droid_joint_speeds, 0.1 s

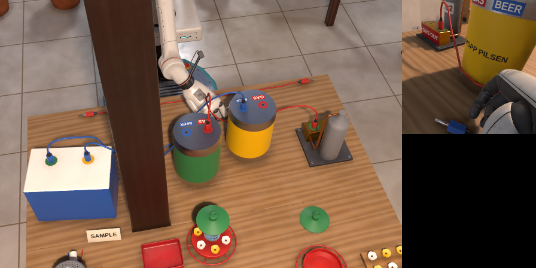R joints 0 31 120 79 39 -108, 571 170 21, -19 36 -92, 89 45 -1, 18, tips 25 39 155, 24 94 157, 9 62 105, -15 57 94, -30 56 84. Torso joints 459. Base. Camera 1821 -163 1563, -59 13 -79, 19 98 1

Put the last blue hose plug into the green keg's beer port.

[-0.12, 0.07, 0.08, 0.35, -0.07, -0.25, 0.87, 0.000, 0.000, 0.000, 0.000, 0.000, 0.000, 0.000, 0.000, 0.000, 0.000, 0.000, 0.000, 0.000, 0.000, 0.000, -0.001, 0.000, 0.000, 0.00]
